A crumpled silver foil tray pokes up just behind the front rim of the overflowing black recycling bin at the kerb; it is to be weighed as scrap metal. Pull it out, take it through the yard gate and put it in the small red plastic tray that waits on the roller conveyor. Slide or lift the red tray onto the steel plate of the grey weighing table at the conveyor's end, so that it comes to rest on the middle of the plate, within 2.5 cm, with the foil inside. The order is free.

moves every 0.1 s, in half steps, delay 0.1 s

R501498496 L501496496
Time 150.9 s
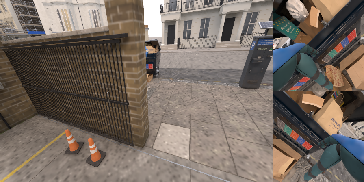C525 R570629999500600500539500592096t515488623i521606624m504606625e592628999 L470635999500600500461500408096t515512623i521394624m504394625e414642999

B500496496
B499486485
R505498495 L505496495 B498473471
B497460457
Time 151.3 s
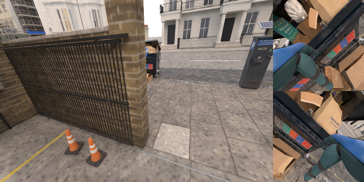C525 R572628999501600499541500591096t515488623i521606624m504606625e595628999 L473635999501600499459500409096t515512623i521394624m504394625e418642999

B496450446
B495443439
B495441435
B495440434
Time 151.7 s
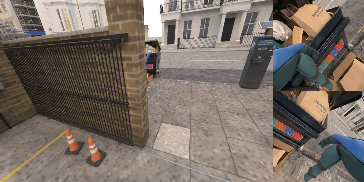C525 R613629999499600500557501582096t515488623i521606624m504606625e615629999 L525635999500600500443500418096t515512623i521394624m504394625e452641999

B494443437
B495450444
B496459453
B498470466
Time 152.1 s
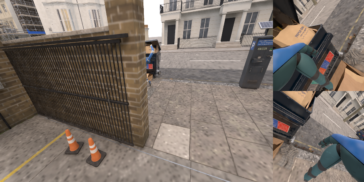C525 R644629999499600500571500571096t515488623i521606624m504606625e631628999 L571634999499600500429500429096t515512623i521394624m504394625e491642999

L488502510 B499482479
hold
hold
hold
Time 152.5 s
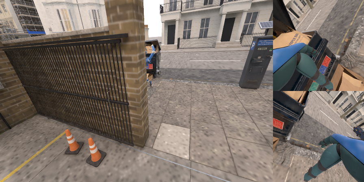C525 R652629999499600500574500567096t515488623i521606624m504606625e635628999 L583634999499600500426500433096t515512623i521394624m504394625e504642999

hold
hold
hold
hold
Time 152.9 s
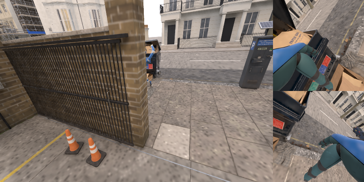C525 R650629999500600500574500567096t515488623i521606624m504606625e635628999 L581635999500600500426500433096t515512623i521394624m504394625e504642999

hold
hold
hold
hold
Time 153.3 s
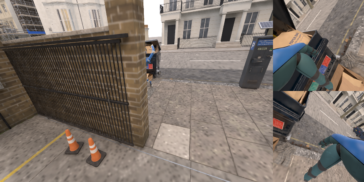C525 R651629999500600500574500567096t515488623i521606624m504606625e635628999 L582635999500600500426500433096t515512623i521394624m504394625e504642999

B505500496
B516501488
B530502478
B542502469
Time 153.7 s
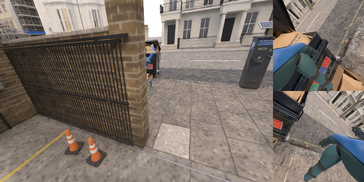C525 R653628999500600500576500565096t515488623i521606624m504606625e637628999 L587634999501600500424501435096t515512623i521394624m504394625e508642999

B550502462
B557502457
B561503454
B561502454
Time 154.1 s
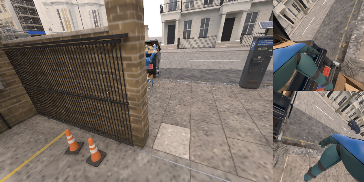C525 R678629999500600500583500555096t515488623i521606624m504606625e649628999 L623635999500600500417500445096t515512623i521394624m504394625e537642999

B558502456
B552502460
B543502467
B532502475
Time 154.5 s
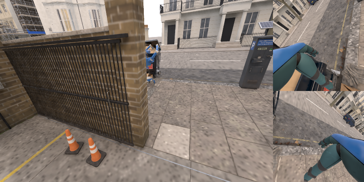C525 R704629999499600500590501544096t515488623i521606624m504606625e664628999 L661635999499600500410499456096t515512623i521394624m504394625e574641999

B519501485
hold
hold
hold
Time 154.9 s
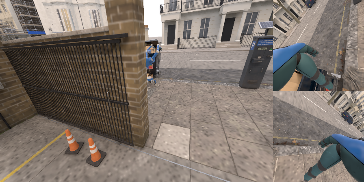C525 R711629999499600500591501541096t515488623i521606624m504606625e669628999 L672635999499600500409499459096t515512623i521394624m504394625e588642999

hold
hold
hold
hold
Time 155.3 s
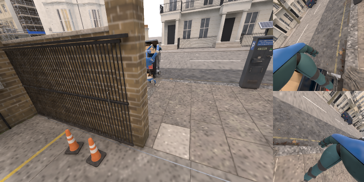C525 R709629999500600500591500541096t515488623i521606624m504606625e669628999 L671635999500600500409500459096t515512623i521394624m504394625e587642999

hold
hold
hold
L492500503500496498500
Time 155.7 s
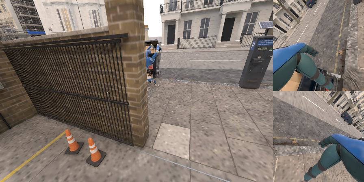C525 R709628999500600500591500541096t515488623i521606624m504606625e669628999 L671635999500600500409500459096t515512623i521394624m504394625e587642999

L483502507501492494500
L464502517500486490500
L450504525501480486500t500499500i500501500
L439508533500474480500
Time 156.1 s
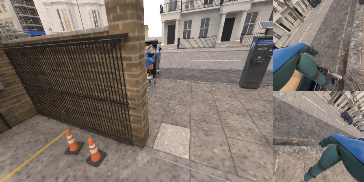C525 R710629999500600500591500541096t515488623i521606624m504606625e669628999 L668636999504600500411503454096t515512623i521394624m504394625e583644999

L433510536500470478500t500498500m500501500
L430510539502468477500t500501500
L431510537502470479500t500501500
L431512537500470478500
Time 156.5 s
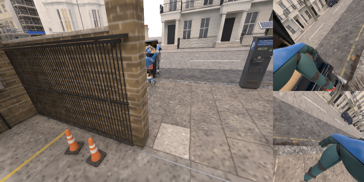C525 R710629999500600500591500541096t515488623i521606624m504606625e669628999 L655638999518598503424516437096t515511623i521395624m504394625e568652999

L430512537500468478500t500499500m500501500
L430512539502468477500
L430512537502468477500t500499500
L431510537500468480500
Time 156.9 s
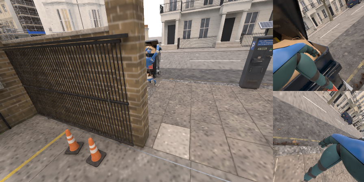C525 R710629999500600500591500541096t515488623i521606624m504606625e669628999 L640641999535593511446529421096t515511623i521395624m504395625e555664999

L431510537500470480500i500501500m500501500
L433512536502470479500
L431512537502468477500i500501501e462554495
L431512535500468478500e466554494
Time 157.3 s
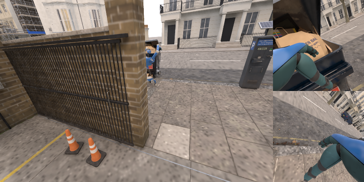C525 R710629999500600500591500541096t515488623i521606624m504606625e669628999 L628644999544588519467536413096t515510623i521396624m504396625e545675999

L433512535500470478500t500499501e470550491
L433514536502468477500e469548487
L433512536502468477500m500501500e469548485
L433512535502468477500e473544485
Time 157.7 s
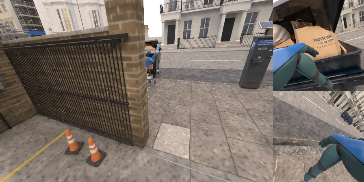C525 R710629999500600500591500541096t515488623i521606624m504606625e669628999 L614647999553579531494539408096t515510624i521397625m504396625e538686999

L431512537500468478500i500501500m500501500e475544484
L433512536500468478500
L433512536502468479500m500501500
L435512536502468479500
